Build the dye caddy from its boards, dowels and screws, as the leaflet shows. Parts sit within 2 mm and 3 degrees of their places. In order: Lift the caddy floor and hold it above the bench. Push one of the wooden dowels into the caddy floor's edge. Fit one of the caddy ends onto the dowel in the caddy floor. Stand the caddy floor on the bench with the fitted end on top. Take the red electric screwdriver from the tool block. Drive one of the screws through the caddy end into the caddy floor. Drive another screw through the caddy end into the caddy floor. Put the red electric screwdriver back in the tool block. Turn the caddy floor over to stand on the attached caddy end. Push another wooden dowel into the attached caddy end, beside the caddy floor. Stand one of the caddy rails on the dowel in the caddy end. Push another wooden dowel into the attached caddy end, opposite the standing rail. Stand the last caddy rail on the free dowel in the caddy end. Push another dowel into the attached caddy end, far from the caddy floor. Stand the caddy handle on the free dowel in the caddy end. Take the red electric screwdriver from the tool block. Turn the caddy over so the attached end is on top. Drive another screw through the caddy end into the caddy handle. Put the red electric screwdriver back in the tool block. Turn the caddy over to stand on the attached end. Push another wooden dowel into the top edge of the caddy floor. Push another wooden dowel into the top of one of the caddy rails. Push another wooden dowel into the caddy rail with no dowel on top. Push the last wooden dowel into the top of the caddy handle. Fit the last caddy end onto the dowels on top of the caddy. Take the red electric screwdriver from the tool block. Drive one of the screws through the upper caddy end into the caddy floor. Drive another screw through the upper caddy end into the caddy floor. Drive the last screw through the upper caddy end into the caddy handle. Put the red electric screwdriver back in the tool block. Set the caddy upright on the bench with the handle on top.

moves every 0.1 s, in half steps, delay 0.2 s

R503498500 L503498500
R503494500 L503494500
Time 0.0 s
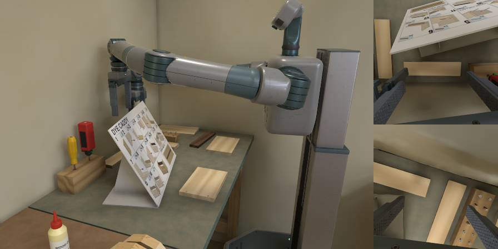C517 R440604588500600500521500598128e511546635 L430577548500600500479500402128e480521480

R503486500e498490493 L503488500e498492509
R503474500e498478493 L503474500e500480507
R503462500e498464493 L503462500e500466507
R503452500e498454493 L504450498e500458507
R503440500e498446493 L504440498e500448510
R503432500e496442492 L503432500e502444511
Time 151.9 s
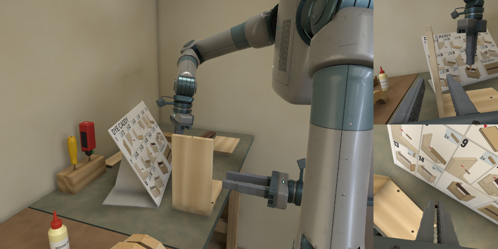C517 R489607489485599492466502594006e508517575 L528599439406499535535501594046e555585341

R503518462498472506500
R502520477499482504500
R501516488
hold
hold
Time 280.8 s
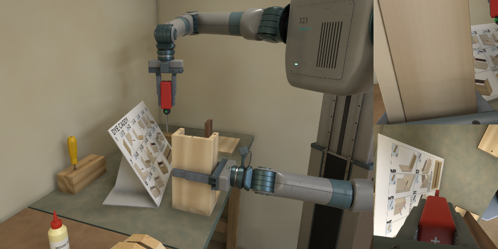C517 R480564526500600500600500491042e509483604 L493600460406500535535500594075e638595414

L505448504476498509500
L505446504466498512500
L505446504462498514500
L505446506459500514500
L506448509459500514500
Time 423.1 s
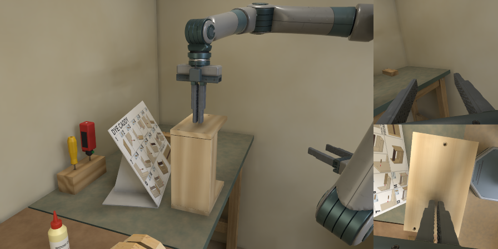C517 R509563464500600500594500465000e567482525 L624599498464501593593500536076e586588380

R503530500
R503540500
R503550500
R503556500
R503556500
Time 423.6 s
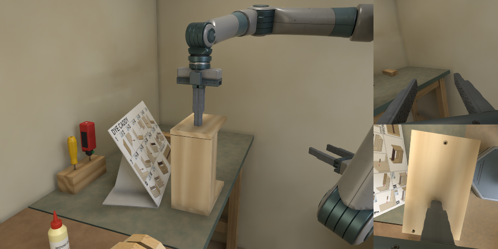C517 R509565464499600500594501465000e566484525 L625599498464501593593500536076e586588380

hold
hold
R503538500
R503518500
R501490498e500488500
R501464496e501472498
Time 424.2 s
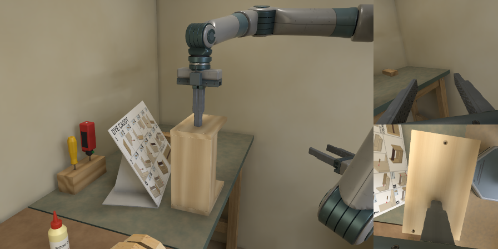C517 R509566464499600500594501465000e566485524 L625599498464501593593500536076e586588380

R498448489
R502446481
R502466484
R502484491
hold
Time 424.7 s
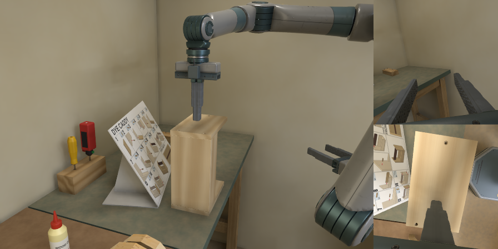C517 R508560462500600500594500465000e566480523 L624599498464501593593500536076e586589380

hold
hold
hold
B502499503
B507495512
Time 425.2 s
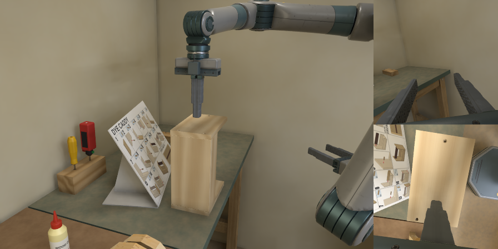C517 R508558461500600500594500465000e566479522 L624599498464501593593500536076e586588380

B516490526
B525485541
B532482553
B538479562
B542476570
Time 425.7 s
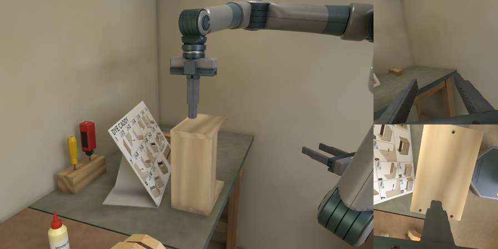C517 R503557455500600500596501471000e556480521 L616599500458501591591500542076e585588381

B545475575
B547474577
B546475576
B544476573
B540478566
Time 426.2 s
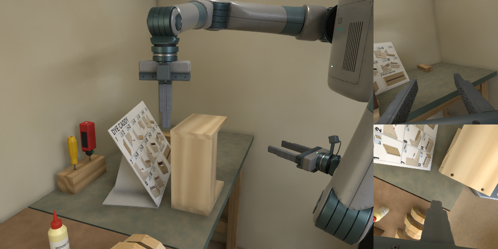C517 R484558433500600500600500496000e520479509 L583599505436501577577500564076e583588381

B534481557
B527485545
B519489532
B511493519
hold
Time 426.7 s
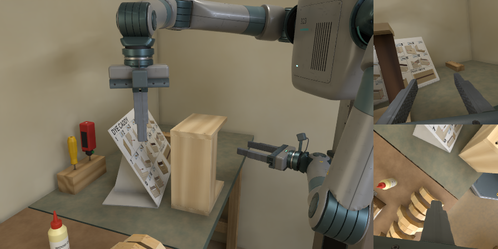C517 R473558409500600500598500519000e491479491 L552599502421501561561500579076e582589381

hold
hold
hold
hold
hold
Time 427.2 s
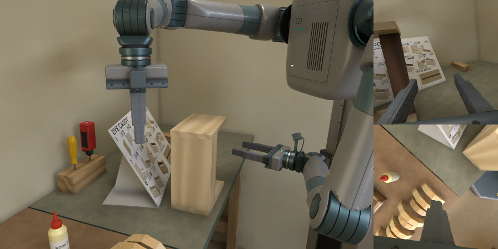C517 R473558405500600500597500522000e487479488 L549599500419501558558500581076e582589381

hold
hold
hold
hold
hold
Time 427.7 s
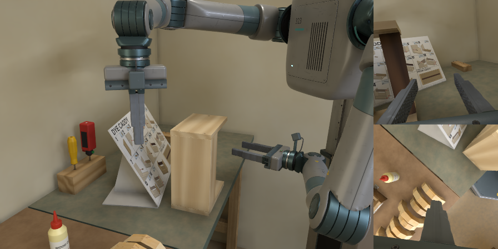C517 R472558405500600500598500522000e487479488 L549599500419501558558500581076e582588381

R497488508500498500500
R491478518500492500500
R475472544500482500500
R458476573500472500500
R436484602500466500500
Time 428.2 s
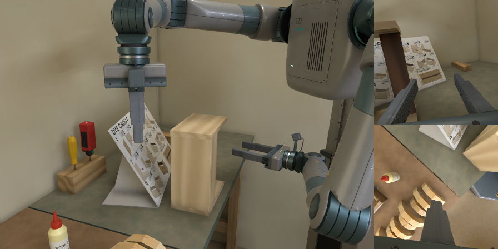C517 R471557406500600500597500524000e486479489 L549599500419501558558500581076e582588381

R422492624500462500540e479502604
R414500635500462500540e483504610
R412506641500464500540e487508608
R413510640502466501528e494512605
R414512638502468501500e499514599
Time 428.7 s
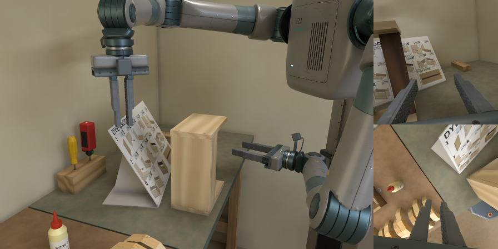C517 R458554428500600500588500547034e482478509 L549599500419501558558500581076e582588381

R413514637502468501500e501514586
R413516637502468501500
R413518637502468501500
R413518637502468501500
R413520637502468501500e506520549
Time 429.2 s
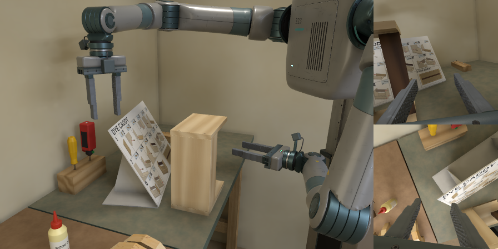C517 R438557458499600500574501568062e482480531 L549599501419501558558500581076e582588381

R414522635502466501500
R415526634502464501500
R418528626502462501500
R430532610502464501500
R445534586500466503500
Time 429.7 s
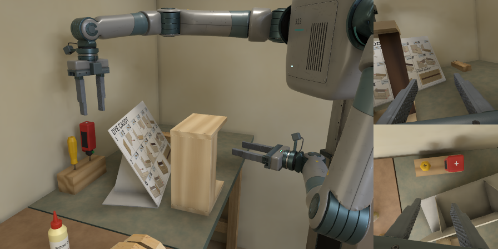C517 R418562488499600500554500584062e484485543 L549599501419501558558500581076e582589381

R462530557500476503500
R476526532502486504500
R489516512503494502500
hold
hold
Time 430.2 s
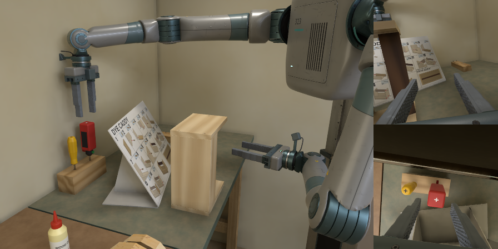C517 R406569507499600500535501594062e484492543 L549599501419501558558500581076e582589381

hold
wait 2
R504496498
R506496495
Re497494490
R505496496
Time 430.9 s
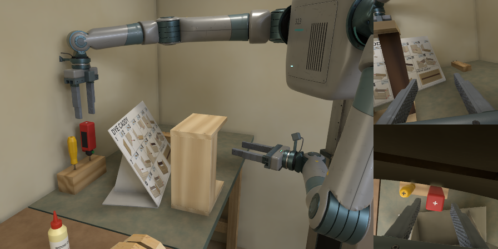C517 R405571507499600501534500594062e483493542 L549599501419501558558500581076e582589381

hold
hold
R502514497
R502536497
R502568497500502500500
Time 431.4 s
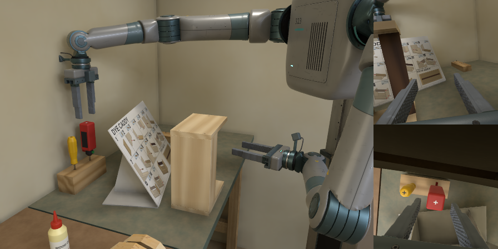C517 R405570507499600501534500594062e483491542 L549599501419501558558500581076e582589381

R501592498
R501604498
R503602500
R503580500
R503560500
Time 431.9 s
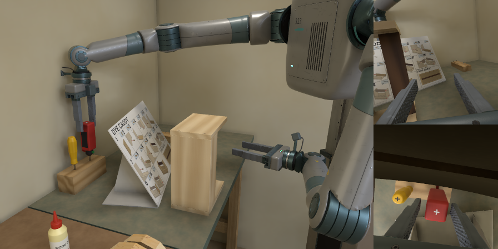C517 R405585507499600501535500594062e483501538 L549599501419501558558500581076e582589381

R503540500
R503530500
R504518498
hold
hold
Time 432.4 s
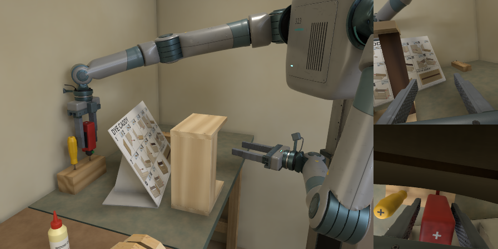C517 R405600507499600501535500594062e484510533 L549599501419501558558500581076e582589381

hold
R504496501500500500460
R504496501500500500460
R504496498500500500460
R504498498500500500490
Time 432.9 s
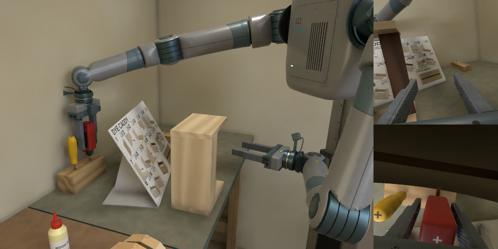C517 R405601507499600501535500594047e484511532 L549599501419501558558500581076e582589381

R504498498500500500490
R504498498499500502490
hold
hold
hold
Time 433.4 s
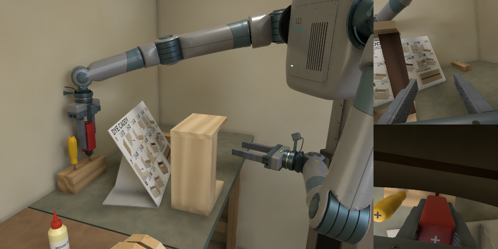C517 R405601507499600501535500594042e484511532 L549599501419501558558500581076e582589381

R504488498
R504478498
R504460498e494474505
R504444498500500500500
R506424499
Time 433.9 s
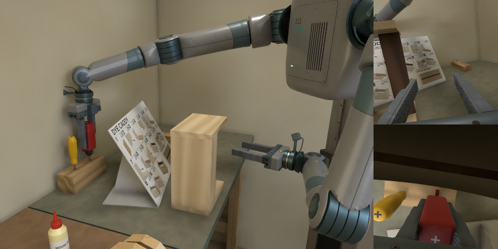C517 R405600507498600500535500594042e484510534 L549599501419501558558500581076e582589381

R507412498
R506402499
R504406498
R504424498
R505446496
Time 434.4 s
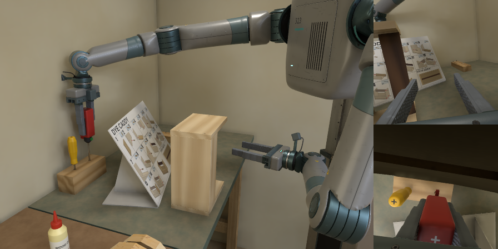C517 R405585507498600500535500594042e483500539 L549599501419501558558500581076e582588381

R505468496
hold
hold
hold
B499500500
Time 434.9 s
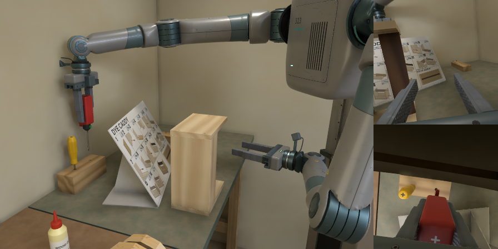C517 R405575506499600500535500594042e483495542 L549599501419501558558500581076e582588381

B491498499
B476495498
B460493498
R515486506 B452492497
B453492497
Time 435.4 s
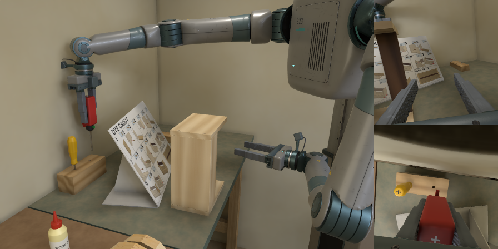C517 R410576509499600501535499594042e487495544 L553600503419501559559499581076e585588383

B463493497
B480496499
hold
hold
hold
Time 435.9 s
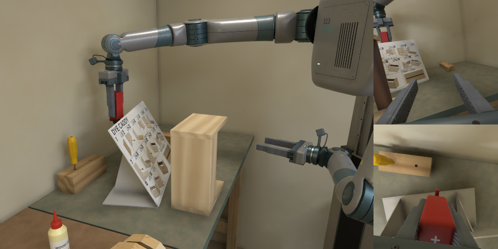C517 R430573519498600500536501593042e507495552 L574599512419501559559500581076e604588391

hold
hold
hold
hold
hold
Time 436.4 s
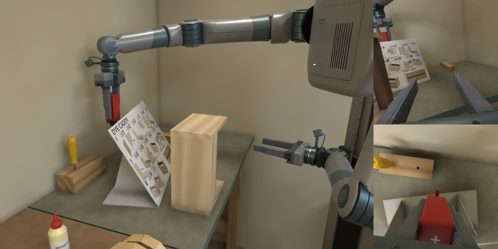C517 R428574518498600500536500593042e507495553 L572599511419501559559500581076e603588390

hold
hold
hold
R507490500
R506478499
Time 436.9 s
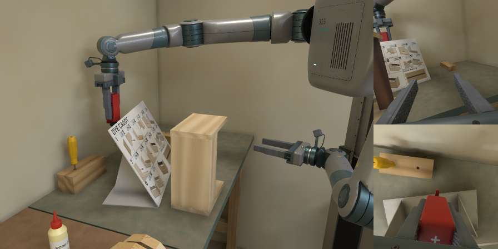C517 R428575518499600500536500593042e507495552 L571599511419501559559500581076e603588390

R506460502500502500500
R508424509500508500500
R514390521500518500500
R524364541500530500500
R533354560498540499500e520424560
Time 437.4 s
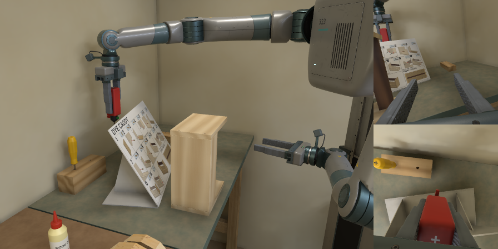C517 R429567519498600501538500592042e507492554 L571599511419501559559500581076e603588390

R542358581498546499500e528422573
R548366593498548499500 L501498498
R554380608500550497500
R560398617500552497500
R566430632501554498500
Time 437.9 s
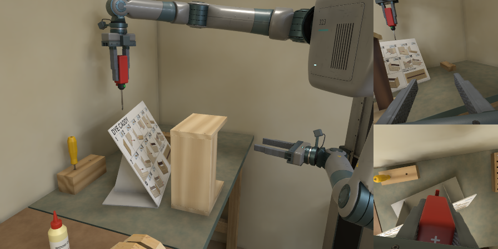C517 R436538535498600500565501576042e513476570 L572599511419501559559500581076e603589390

R571466643500556500500
R573508647500556500500e575512614
R571538643498554499500e578524606
R567566635500552497500e572536591
R563582627500550497500e572542581
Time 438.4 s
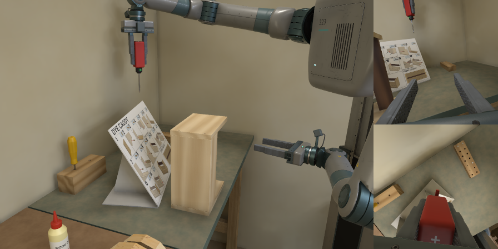C517 R450529565498600500590501544042e527472595 L571599511419501559559500581076e603589390

R561590623500550500500
R560594620500550500500
R558600616500550500500
R556608609500552500500
R551618598500552500500
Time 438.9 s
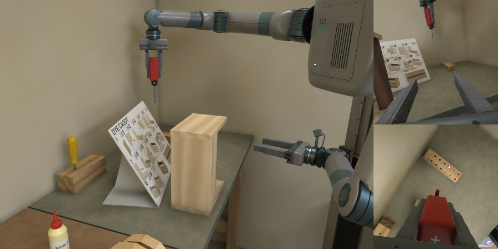C517 R463548593499600500600501506042e544480614 L571599511419501559559500581076e603588390

R544622585500550500500
R535620564501540498500e520532513
R523610542502530501500e505524504
R513584522502516501500e495518496
R507556510502508501500e492518494
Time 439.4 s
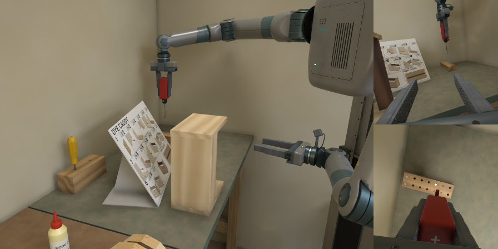C517 R472575613500600500595500470042e555490622 L571599511419501559559500581076e603588390

R504526501
R504508498
hold
hold
hold
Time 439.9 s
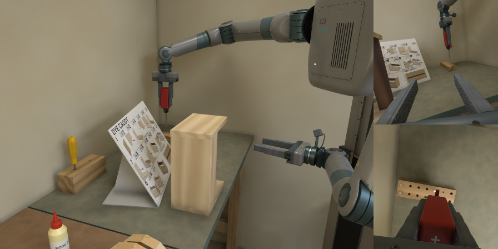C517 R473586615500600501594500465042e555493621 L571599511419501559559500581076e603588390

hold
hold
R501492496
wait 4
R503506500499502502500
R502516501
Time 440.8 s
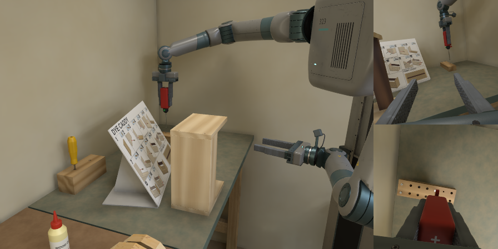C517 R473586615500600501594500465042e554493621 L571599511419501559559500581076e603588390

R502524501
R500522500
R501518498
R502512497
R504504498
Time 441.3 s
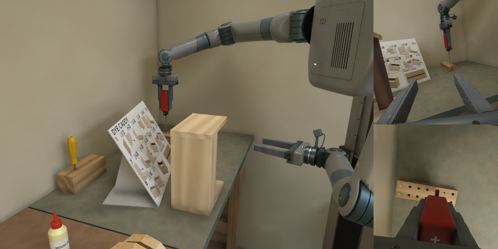C517 R473591615500600500593500464042e554494621 L571599511419501559559500581076e603588390

hold
hold
hold
R503484500500500500500
R503462500
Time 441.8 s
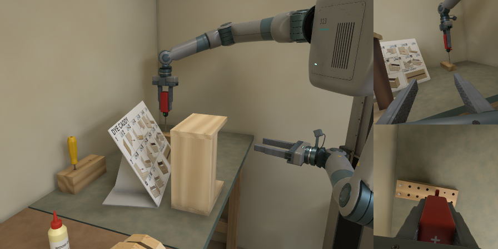C517 R473591615499600500593501464042e553495620 L572599511419501559559500581076e603588390

R504432498
R504418498
R505420496
R502434497
R502460497
